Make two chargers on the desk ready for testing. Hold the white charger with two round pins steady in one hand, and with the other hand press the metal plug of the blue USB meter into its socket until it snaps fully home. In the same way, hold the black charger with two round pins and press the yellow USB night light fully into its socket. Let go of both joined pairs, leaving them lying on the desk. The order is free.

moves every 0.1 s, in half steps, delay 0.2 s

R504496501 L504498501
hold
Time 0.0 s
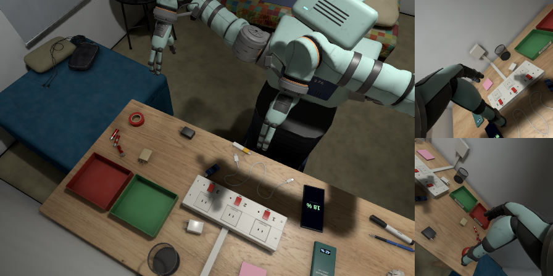C559 R466637399500600500454500411081t513490603i518589604m503590605e480631483 L536637336500600500546500589081t513510603i518411604m503410605e616601327

Li501500500
Lm501500500
Li502500500m502500500
L502496501
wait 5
Ri501500500
Rm501500500
Ri502500500m502500500
hold
hold
hold
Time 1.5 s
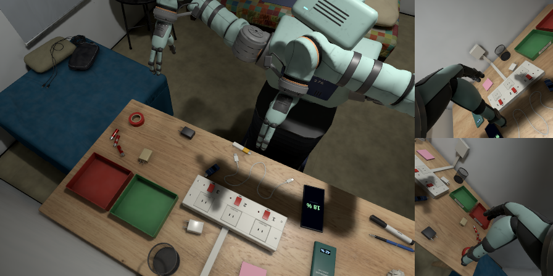C559 R466637399500600500454500411081t513490603i520589604m505590605e480631483 L536637336500600500546500589081t513510603i520411604m505410605e616601327

hold
R503500499i500499500 L503500503i500501500
R505514498497502497500t500506501i500491501m500494500 L503514510500502500500t500494501i500509501m500506500
R507530494495502492500t500511501i500486501m500488500 L501530520500506500500t500489501i500514501m500512500
R508550490495502492500t500512501i500487500m500488500 L498548529500506500500t500488501i500513500m500512500
R511566487495502492500t500512500i500490500m500488500 L495564537500504500500t500488500i500512500m500512500
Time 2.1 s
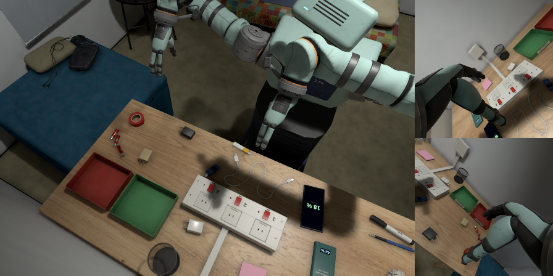C559 R466640398502600499453500412079t513493604i520583605m505586605e481632483 L536640337500600500547500588079t513507604i520417605m505414605e616601327

R514578486496502492500t500504500i500495500m500495500e508516514 L495580543500504500500t500489500i500512500m500512500
R513588483496502492500t500505500m500495500e505516510 L495588547500506500500t500488500i500512500m500512500
R514592480494502493500t500506500i500497500e505512508 L494592549t500488500i500505500m500512500
R515594482494502493500t501525497i499488499m500488498e503508503 L494594549500504500500t500490500i500505500m500505500
